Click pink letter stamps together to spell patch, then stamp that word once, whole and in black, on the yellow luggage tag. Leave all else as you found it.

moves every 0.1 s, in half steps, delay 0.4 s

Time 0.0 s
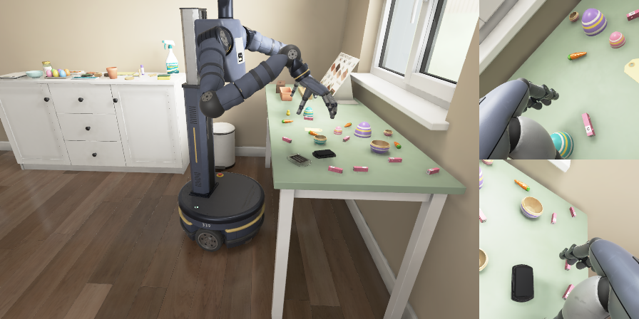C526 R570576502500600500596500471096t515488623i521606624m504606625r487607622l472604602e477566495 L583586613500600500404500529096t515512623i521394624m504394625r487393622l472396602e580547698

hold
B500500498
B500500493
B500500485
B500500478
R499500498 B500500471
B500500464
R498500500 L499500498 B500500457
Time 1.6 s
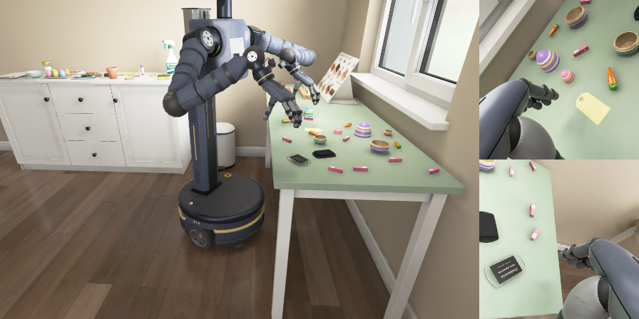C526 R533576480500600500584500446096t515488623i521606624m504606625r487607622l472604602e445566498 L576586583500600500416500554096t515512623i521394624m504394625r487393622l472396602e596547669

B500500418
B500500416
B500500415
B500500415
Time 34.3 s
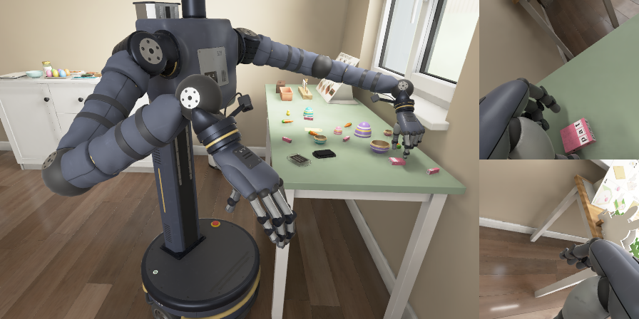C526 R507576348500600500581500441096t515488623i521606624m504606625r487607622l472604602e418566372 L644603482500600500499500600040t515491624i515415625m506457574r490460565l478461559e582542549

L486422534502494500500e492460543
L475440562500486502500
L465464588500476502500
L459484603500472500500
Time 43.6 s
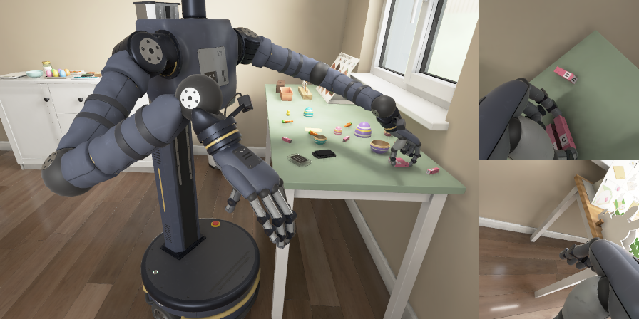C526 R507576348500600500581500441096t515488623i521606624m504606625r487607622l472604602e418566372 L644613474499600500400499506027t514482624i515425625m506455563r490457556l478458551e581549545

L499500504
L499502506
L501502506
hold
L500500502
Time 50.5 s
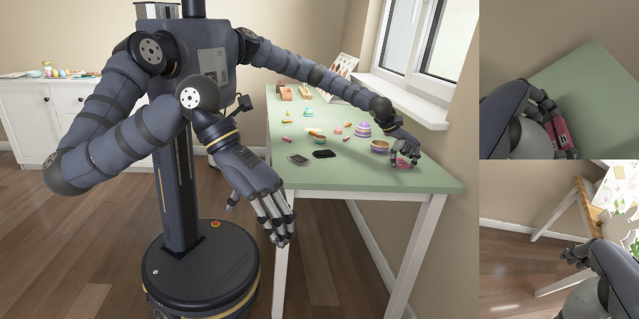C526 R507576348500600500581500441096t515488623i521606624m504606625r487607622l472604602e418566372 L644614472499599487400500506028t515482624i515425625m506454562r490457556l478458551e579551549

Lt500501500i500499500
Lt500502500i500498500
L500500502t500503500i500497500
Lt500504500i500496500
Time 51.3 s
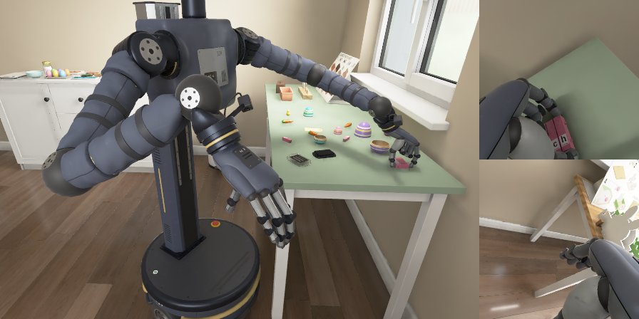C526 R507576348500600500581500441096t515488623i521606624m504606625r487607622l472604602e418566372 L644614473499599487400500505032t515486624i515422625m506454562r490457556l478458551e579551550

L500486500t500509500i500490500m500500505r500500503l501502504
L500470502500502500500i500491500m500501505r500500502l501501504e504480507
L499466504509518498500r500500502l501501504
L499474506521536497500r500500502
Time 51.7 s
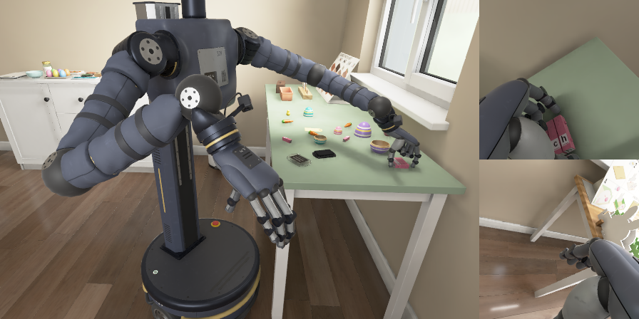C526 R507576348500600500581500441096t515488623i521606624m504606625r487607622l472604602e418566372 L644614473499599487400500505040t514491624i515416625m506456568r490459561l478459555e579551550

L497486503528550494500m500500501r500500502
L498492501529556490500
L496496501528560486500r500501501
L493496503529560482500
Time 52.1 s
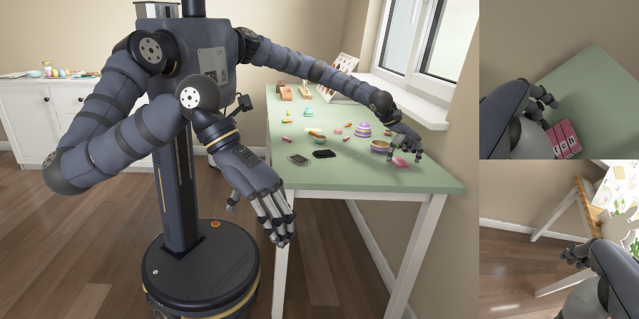C526 R507576348500600500581500441096t515488623i521606624m504606625r487607622l472604602e418566372 L644609474499600491401500514052t515499624i515407625m506457574r490459564l479461559e580547551

L493498504527560480500
L494500507524560477500
L494502509520560476500e496484528
L491502510519560474500e495482532
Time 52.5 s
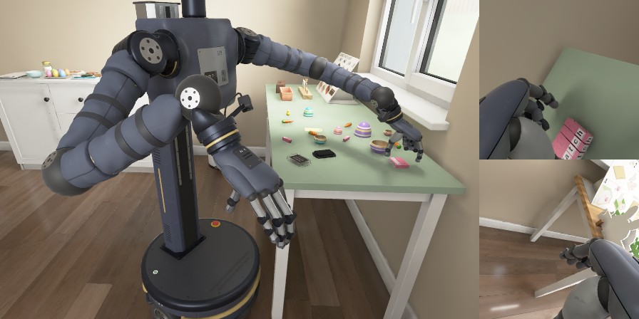C526 R507576348500600500581500441096t515488623i521606624m504606625r487607622l472604602e418566372 L643607475508599512416500554052t514499624i515407625m506456574r490459566l479461560e581544552

L491502510515558471500
L493502511511558470500
L493502513507558471500
L492504515504554472500
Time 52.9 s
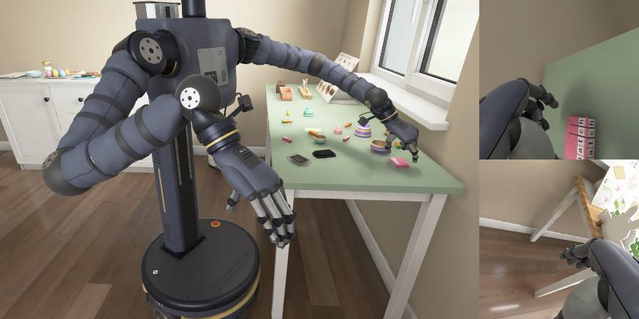C526 R507576348500600500581500441096t515488623i521606624m504606625r487607622l472604602e418566372 L643607477533592520447500585052t514499624i515407625m506456574r490460566l479461560e580541556

L495504511501542478500
L499502506499528485500
L501500502500514492500
hold
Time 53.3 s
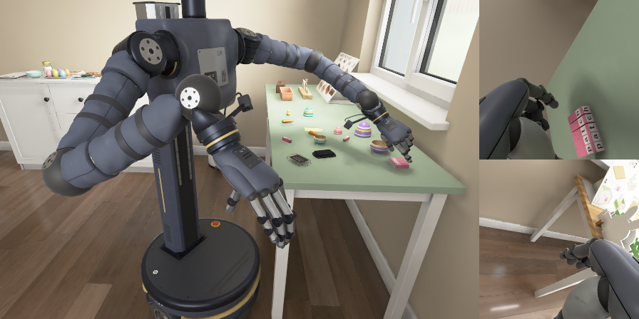C526 R507576348500600500581500441096t515488623i521606624m504606625r487607622l472604602e418566372 L642607479559581507488500599053t514499624i515407625m506456574r490460566l479461560e578539564

hold
L500506502t500499500i500501500
L500514502500502500500t501495501i501506501m500500499r500500499l500500499
L500518500t500499500i500501500m500500499r500500501l500499500
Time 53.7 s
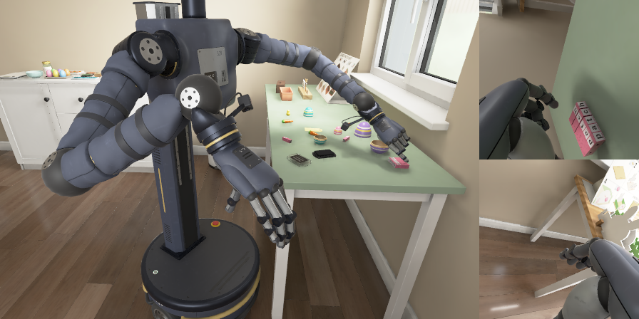C526 R507576348500600500581500441096t515488623i521606624m504606625r487607622l472604602e418566372 L642607479567574496506500600053t514499624i515407625m506456574r490460566l479461560e576537567

L500520498500502500500m500500501r500500501
L500524498m500500501r500500501l500500501
L498526500t500497500i500504500
L500518502t500495500
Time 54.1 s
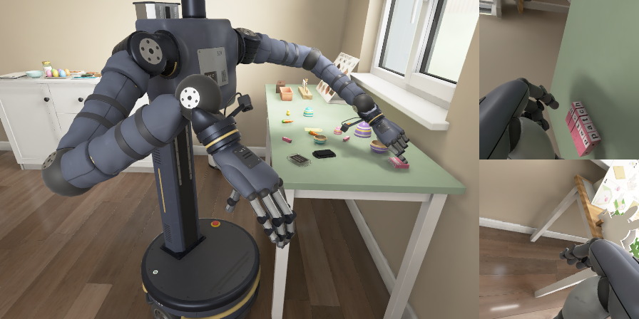C526 R507576348500600500581500441096t515488623i521606624m504606625r487607622l472604602e418566372 L642609480567574496507499600049t515497625i515410626m506456574r490460565l479461559e576537567

L500508500i500505500
L500504500t500496500i500505500
Lt500496500i500505500
Lt500496500i500505500
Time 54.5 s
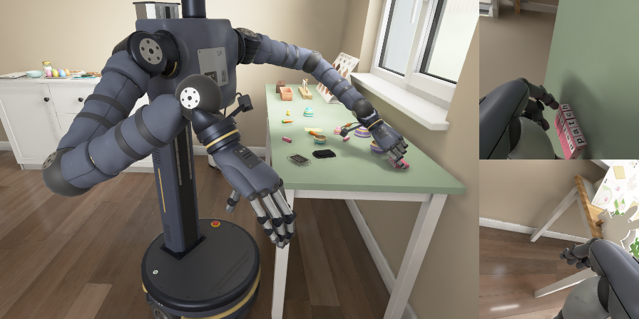C526 R507576348500600500581500441096t515488623i521606624m504606625r487607622l472604602e418566372 L642614479567574495507500600048t515497624i515410625m506456575r490460567l478461560e576540566

Lt500496500i500505500
Lt500496500i500505500
Lt501495500i501506500m500500499r500500499l501500499
Lt502483498i502517498m500500497r500500497l501500497
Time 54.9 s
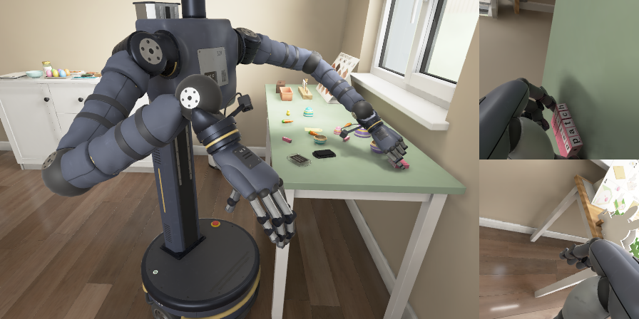C526 R507576348500600500581500441096t515488623i521606624m504606625r487607622l472604602e418566372 L642615479567574495507500600040t515491624i515416625m506456575r490460567l478461560e576540565

Lt502471495i503528494
Lt502468494i503531493m500500497r500500497l501500497
Lt502467493i503533492m500500497r500500497l501500497
Lt502467493m500500497r500500497
Lm500500497r500500497l500500498
Lm500500497r500500497l500500498
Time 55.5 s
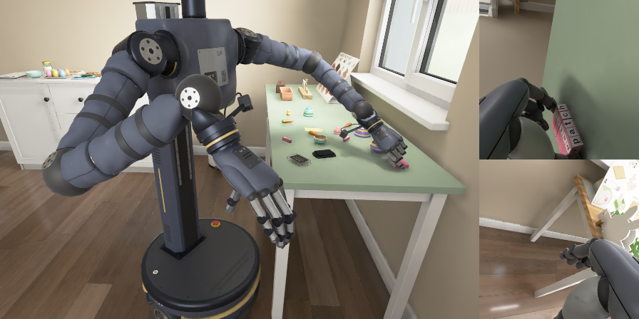C526 R507576348500600500581500441096t515488623i521606624m504606625r487607622l472604602e418566372 L642614479567574495507500600035t515488624i515420625m506456572r490460564l479461557e576540565

Lm500500497l500500498
Lm500500497r500499497l500499498
Lm500500497
Lm500500497l500499499
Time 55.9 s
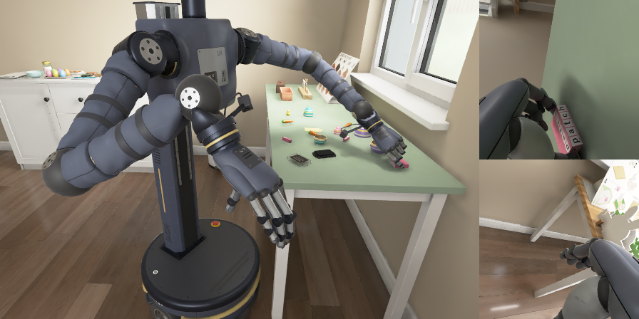C526 R507576348500600500581500441096t515488623i521606624m504606625r487607622l472604602e418566372 L642615479567574495507500600033t515488624i514421625m506456569r490460561l479461555e576540565

Lm500499498r499499499l500499499
hold
Lm500499499r500499499l500499499
Lr500499499l500499499
Lr500498499
hold
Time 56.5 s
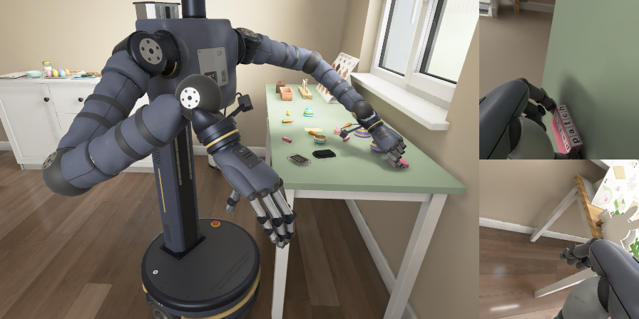C526 R507576348500600500581500441096t515488623i521606624m504606625r487607622l472604602e418566372 L642615479567574495507500600034t515488624i514421625m506456563r490459557l478459552e576540565

hold
hold
hold
Lt502467493
hold
hold
hold
hold
hold
Lt501467493
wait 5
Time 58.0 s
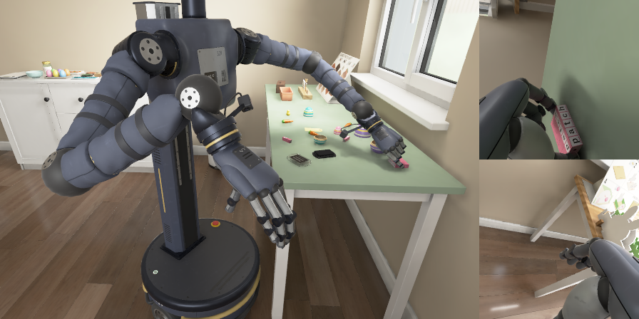C526 R507576348500600500581500441096t515488623i521606624m504606625r487607622l472604602e418566372 L642615479567574495507500600034t514487624i514421625m506455563r490457556l478458551e576540565

hold
hold
Lt503467493
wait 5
L496484501
L491466502500498502500t503471494i504529493
L486464505499494506500t503473495i504526494
L489482504499494506500t502475495i503525495
Lt502476496i503524496
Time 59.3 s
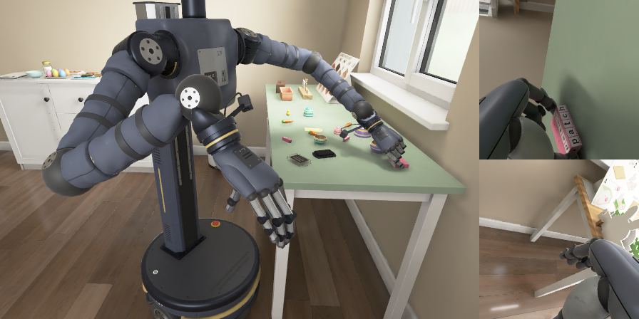C526 R507576348500600500581500441096t515488623i521606624m504606625r487607622l472604602e418566372 L642615479567574495507500600034t513487624i514421625m506455563r490457556l478458551e576540565

Lt502477496i502523496
L500500500i502522496
Lt502478497
hold
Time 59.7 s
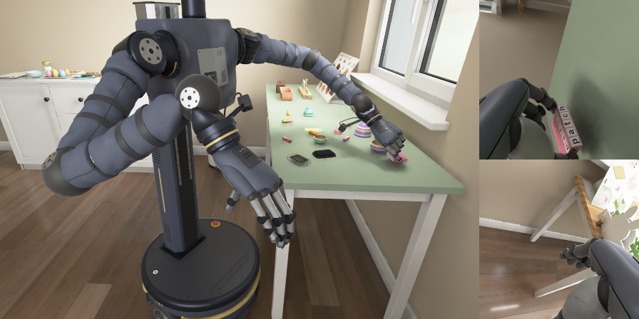C526 R507576348500600500581500441096t515488623i521606624m504606625r487607622l472604602e418566372 L640609480565576497504501600034t514488624i515421625m506455563r490457556l478458551e576538568

hold
Li503521496
hold
hold
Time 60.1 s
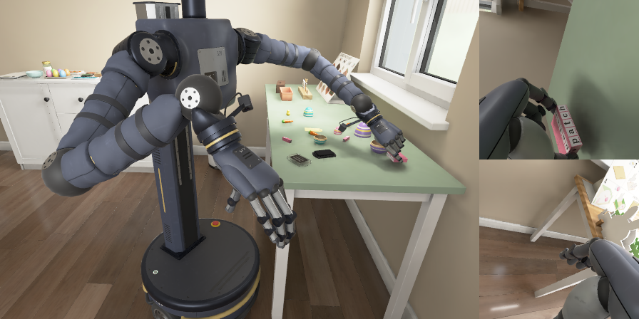C526 R507576348500600500581500441096t515488623i521606624m504606625r487607622l472604602e418566372 L640609480565576497504501600034t514487624i515421626m506455563r490457556l478458551e576538568

L491488504
L482480506500498502500i501521496
L473478508499482512500
L469484509496466524500t502478497
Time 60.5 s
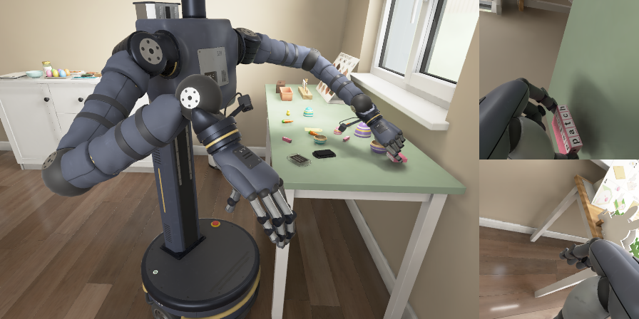C526 R507576348500600500581500441096t515488623i521606624m504606625r487607622l472604602e418566372 L640609480565576497504501600035t514488624i516421626m506455563r490457556l478458551e576538568

L469488509494456534500
L469490511491450537500i502520496
L464492514487448538500
L459494517483448535500
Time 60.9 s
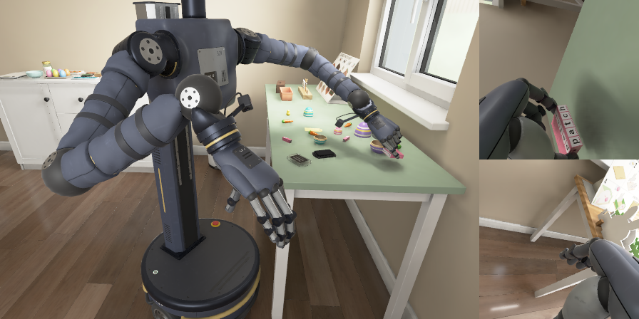C526 R507576348500600500581500441096t515488623i521606624m504606625r487607622l472604602e418566372 L635605482560580502495501600035t514488624i515421625m506455563r490457556l478458551e574537571

L457494519480448534500t502478497
L454496520476448531500
L454496520473448528500
L454496522471448526500
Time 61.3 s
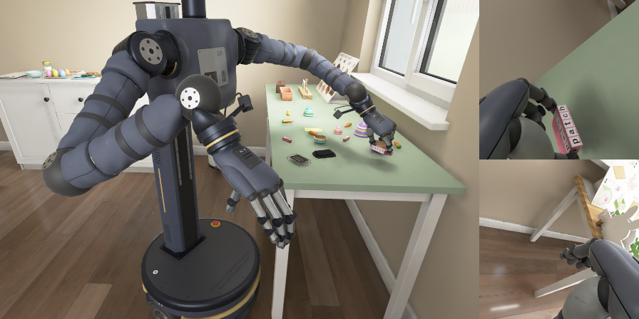C526 R507576348500600500581500441096t515488623i521606624m504606625r487607622l472604602e418566372 L627604485534593512459503591035t514488624i515421625m506455563r490457556l478458551e573537572

L451496523470448524500
L451498523466448521500
L451498523463448518500
L449498525462448514500
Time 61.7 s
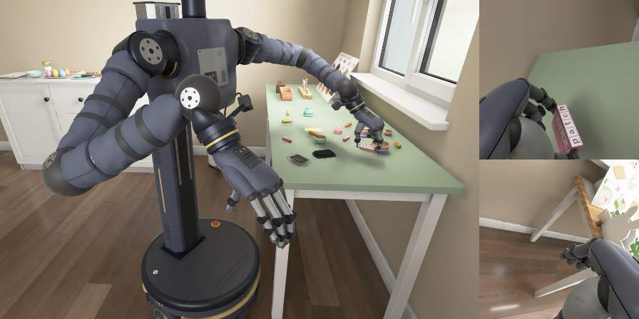C526 R507576348500600500581500441096t515488623i521606624m504606625r487607622l472604602e418566372 L616603489509600501427506568035t515488624i515421625m506455563r490457556l478458551e570536578

L447498524463446510500
L445500524461446507500
L445502524460446503500
L447502523459446499500
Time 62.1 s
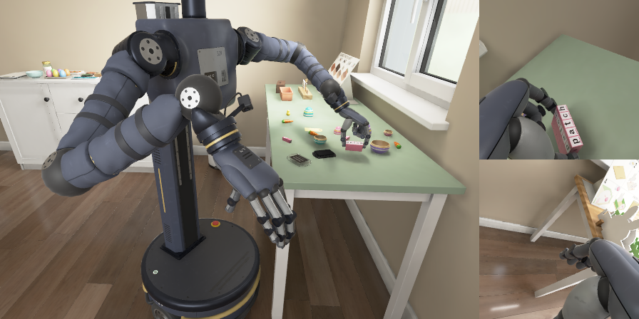C526 R507576348500600500581500441096t515488623i521606624m504606625r487607622l472604602e418566372 L605603493499597477406507533035t515488624i515421625m506455563r490457556l478458551e564533586

L453502518460448495500
L456502514461450491500
L464502512466454488500e509554478
L471504510472460487500e512556474
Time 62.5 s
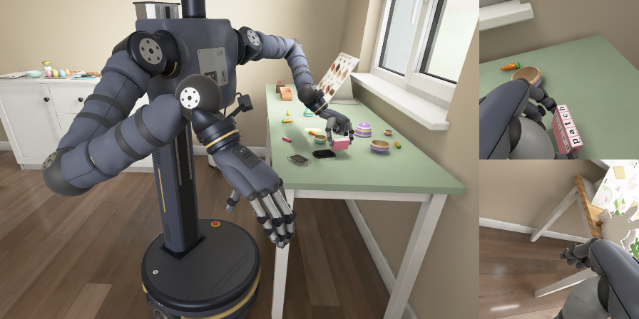C526 R507576348500600500581500441096t515488623i521606624m504606625r487607622l472604602e418566372 L595602497508589455400508497035t515488624i515421625m506455563r490457556l478458551e559530591

L471506508483476492500e505544481
L471508508
L482506506
hold
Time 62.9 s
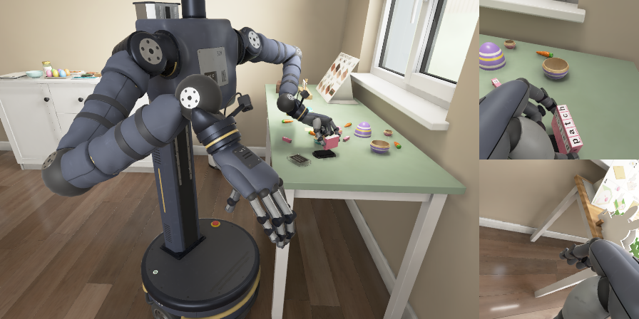C526 R507576348500600500581500441096t515488623i521606624m504606625r487607622l472604602e418566372 L586602500537570439411508455035t515488624i515421625m506455563r490457556l478458551e559537589

hold
hold
hold
hold
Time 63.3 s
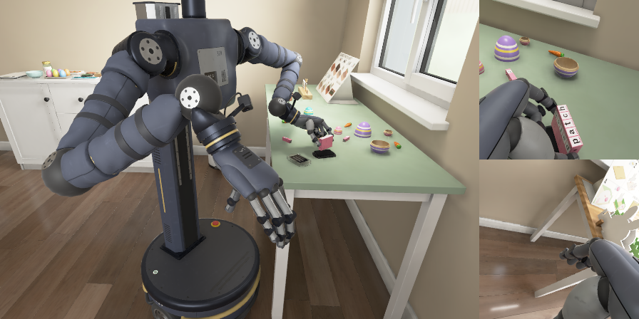C526 R507576348500600500581500441096t515488623i521606624m504606625r487607622l472604602e418566372 L582603501543566438414508449035t515488624i515421625m506455563r490457556l478458551e560543587

L499498498
hold
L500500500
hold
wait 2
